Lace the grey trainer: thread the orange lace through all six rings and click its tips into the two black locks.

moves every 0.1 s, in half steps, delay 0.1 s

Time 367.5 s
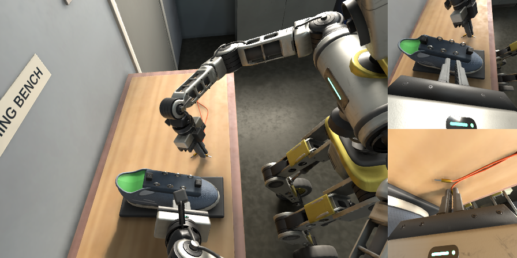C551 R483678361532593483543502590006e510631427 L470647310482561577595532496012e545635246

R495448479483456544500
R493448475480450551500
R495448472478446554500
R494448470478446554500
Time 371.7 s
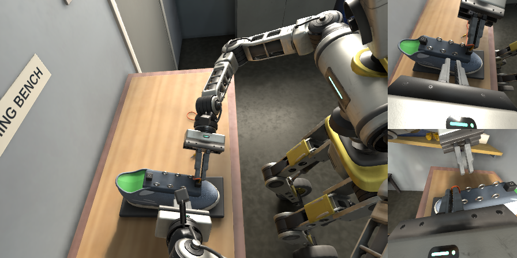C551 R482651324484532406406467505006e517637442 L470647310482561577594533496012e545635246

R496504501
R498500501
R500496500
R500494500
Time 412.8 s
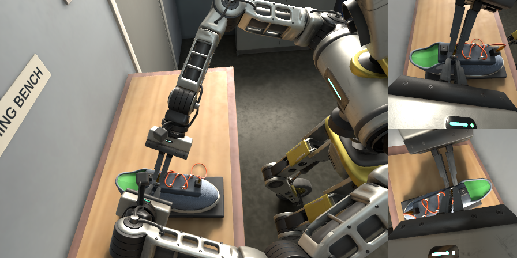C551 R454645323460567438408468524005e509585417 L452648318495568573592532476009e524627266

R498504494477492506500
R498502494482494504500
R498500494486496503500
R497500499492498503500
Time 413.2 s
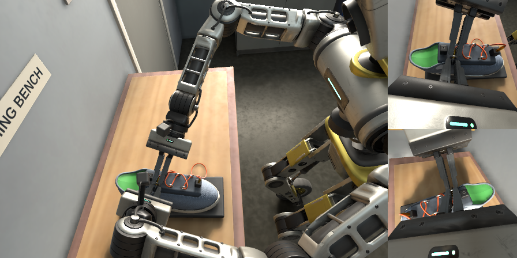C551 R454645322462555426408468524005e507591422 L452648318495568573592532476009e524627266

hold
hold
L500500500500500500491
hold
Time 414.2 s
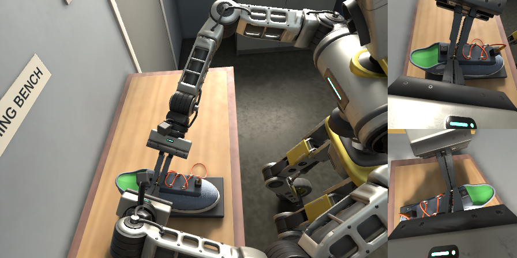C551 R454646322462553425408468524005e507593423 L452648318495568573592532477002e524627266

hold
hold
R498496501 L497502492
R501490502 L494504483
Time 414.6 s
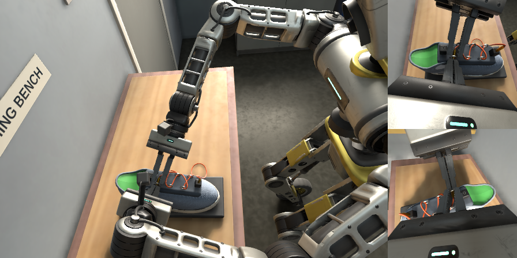C551 R454646321462554425408468524012e507593423 L452648318496568573592532476002e524627266

R504480501 L492504477
R507470502498496501500 L492502475500496500500
R505470496498490501500 L492498475503490501500
R501486489498480501500 L494494477504484501500
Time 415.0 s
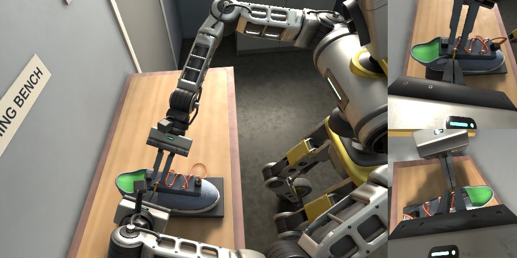C551 R455642321463553424408468523012e507592425 L451649314495568573592532477002e524626265

R497492480496474499500 L497494480513482500500
R495496480494470500500 L499494485525486498500
R495496479492466501500 L501496491533490497500
R495498479492466501500 L502496495536494500500
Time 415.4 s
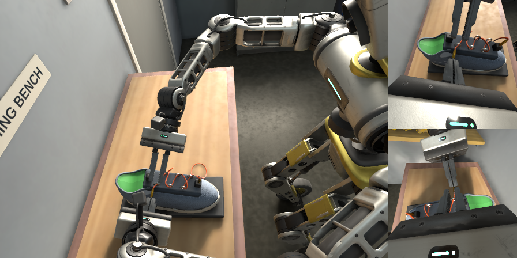C551 R455639318477551417405469507012e506607425 L450648309486560579594533491002e528629261

R495498480494470502500 L504496499537496502500
R496500482494474502500 L505496502537496502500
R497506484496482501500 L505496502536496500500
R497512486 L505494502536498500500
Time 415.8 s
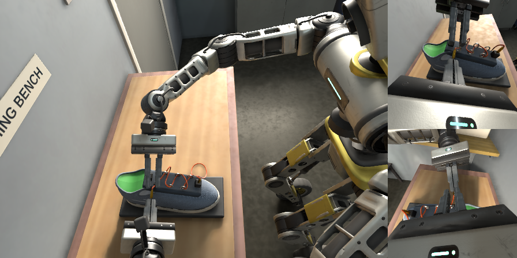C551 R453639314497547412406469487012e505616415 L451647309483537591594534504002e532636260

R498510488 L504494501534498501500
R499510490 L504496499528498503500
R498508494 L504496499520498502500
R497504499500500500500
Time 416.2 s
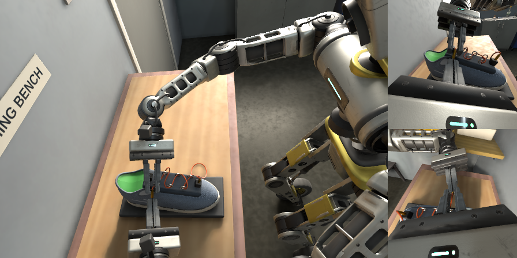C551 R453641311500546411407468484012e506618410 L452646309481513597594532514002e534643262

hold
hold
hold
R500500500500500500488
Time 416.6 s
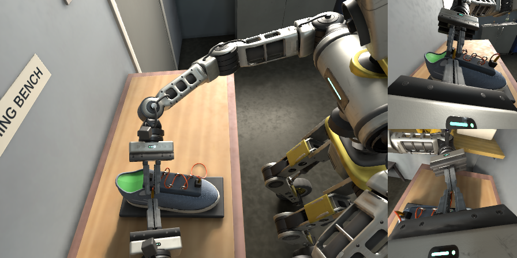C551 R453641311500546411407468484012e506618409 L452645309480509598593532516002e535644262

hold
hold
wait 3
L500502500500500500510
L500500500500500500508
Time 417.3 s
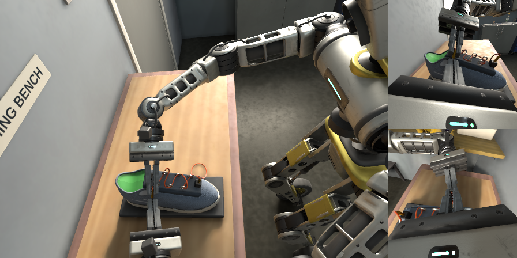C551 R453641311500546411407468484005e506618409 L452645309480509598593532516002e535644262

hold
hold
R503494501 L500500494
R506484506 L501500485
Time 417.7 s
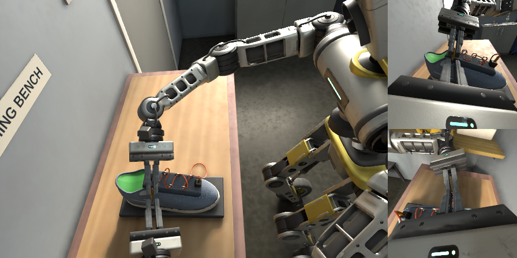C551 R453641311500546411407468484005e506618409 L452645309480509598593532516009e535644262

R506478513506504500500 L502500480498498501500
R504478518513508502500 L505500484496496499500
R503480520522514503500 L509502490492494496500
R500486523530522502500 L512502498490492495500
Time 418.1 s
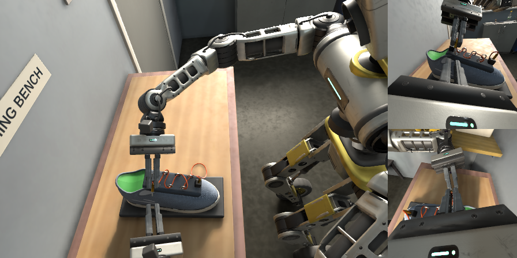C551 R454637314495552415406469486005e505614414 L453645305478512597593532517009e536643260

R496490525537526502500 L515502506490490495500
R495492527539526502500 L518502509489488498500
R495492527539526502500 L518502509488488496500
R497490528539528503500 L518500509488490496500
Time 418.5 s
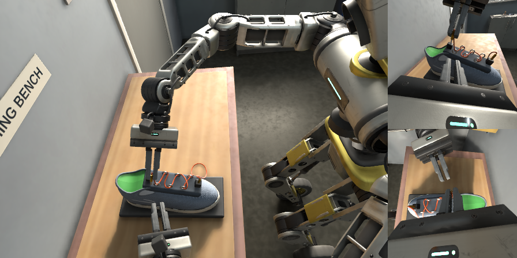C551 R453635319482570431405469494005e506598416 L455646306472519594593531521009e542645255

R495494527535526503500 L518500509488490496500
R494500521526520502500 L518502509488490496500
R492506513517512500500 L516502509488490496500
R494510506509506501500 L517502511488488496500
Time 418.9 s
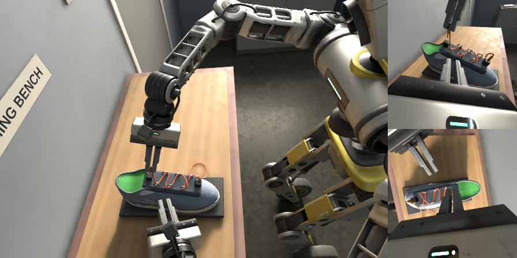C551 R452634325469585456405468504005e508586410 L460646308465530589592530527009e548644249

R496510501 L518500509488488496500
R500506500 L518500509488490496500
L518500509489490498500
L515500507490490497500
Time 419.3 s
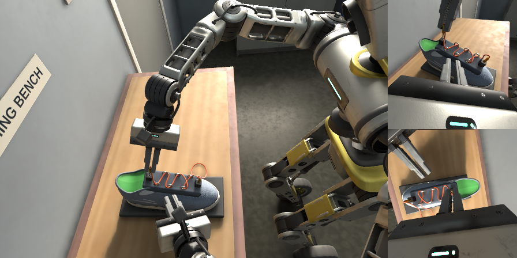C551 R451636325468585459406467505005e508586408 L463646310458539582590530532009e553641244

L512502504492494496500
L508500504495496498500
hold
hold
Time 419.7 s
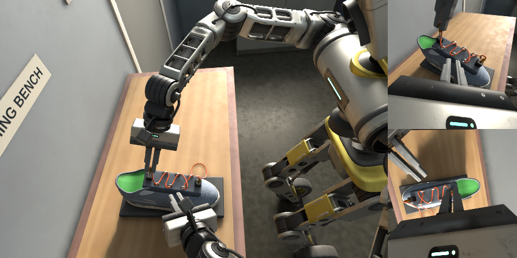C551 R451636325468585459406467505005e508586408 L466646311455544578589530534009e555639242

L500500500
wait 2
R498504501
R496510501
R496514499
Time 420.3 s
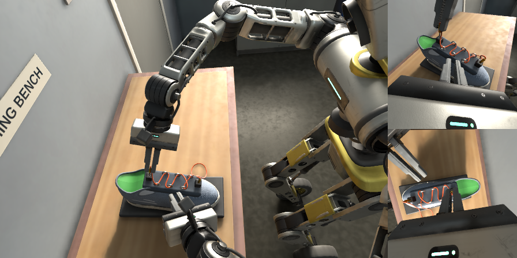C551 R451636325468585459406467505005e508586408 L466646311455544578589530534009e555638242

R496516499e497502492
R494516500
R494516500
R492520501
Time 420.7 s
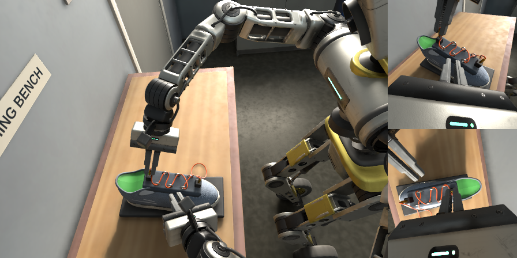C551 R450639325468585458406467505005e508587408 L466646311455544578589530534009e555638242

R492522501
R490526501502500499500
R490528501
R490530501
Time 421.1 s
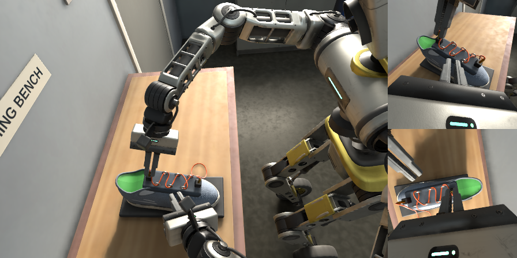C551 R450641325468585458406467505005e508589407 L466646312455544578589530534009e556638242

R488534502
hold
R488536502
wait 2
R490530501
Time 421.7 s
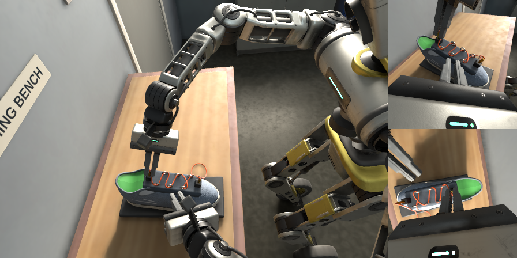C551 R450641325468584457406467505005e507589408 L467646312455544578589530534009e556638242

R492524501
R494516502
R498506501
R500500500
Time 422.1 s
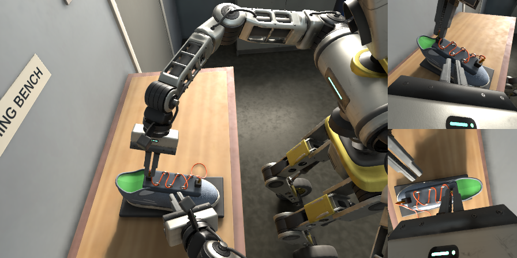C551 R450641325468585458406467505005e507589408 L466646312455544578589530534009e555638242

R501496502
hold
hold
R500498500500500500525 L504490494500500500521
L506482487
